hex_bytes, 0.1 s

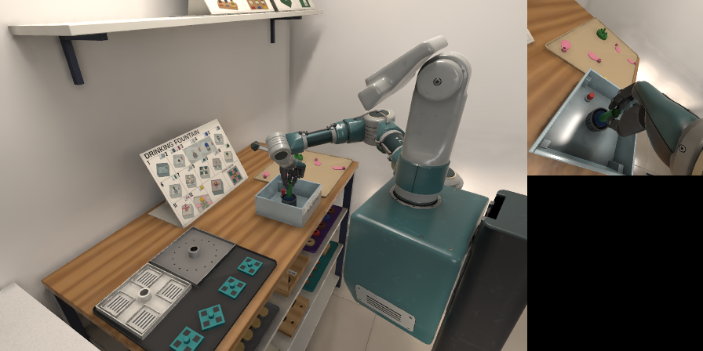R 75 575 975, -1 100 1, 54 0 84, 12, tips 15 33 124, 23 60 124, 5 60 124, -10 43 56, -22 42 51. Base. Camera 1565, -2 48 88, 100 3 0

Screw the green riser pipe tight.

8067FF7FD7F87FD83AFFF7F37AA825807831812800827812800800800800800800800800800
